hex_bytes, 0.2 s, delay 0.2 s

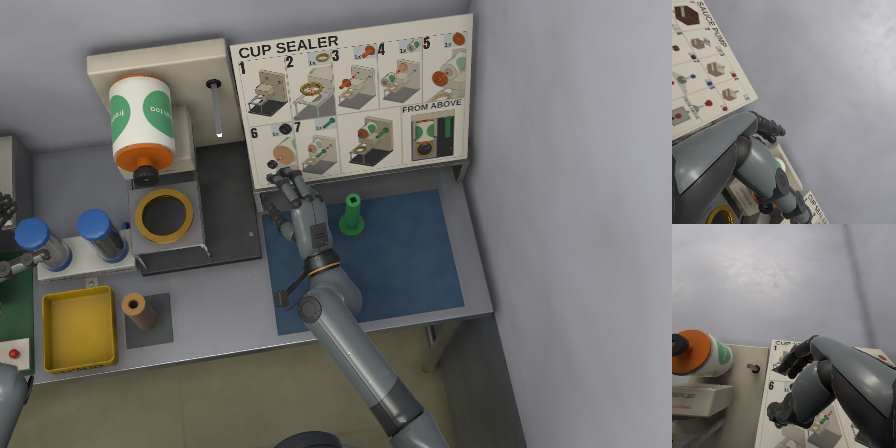R -100 1228 534, -60 36 72, 19 -80 56, 46, tips 17 17 123, 26 78 125, 6 80 124, -13 40 67. L -450 1024 390, 73 -16 66, 66 -9 -75, 96, tips 17 13 122, 29 -106 123, 6 -107 125, -18 -107 121. Base. Camera 2228, 1 93 36, 100 -1 0

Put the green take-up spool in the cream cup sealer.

5B081C6D9A12836A01861800800800800800800800800800800800800800800800800800800000800800800800800800800800800800800800800800800
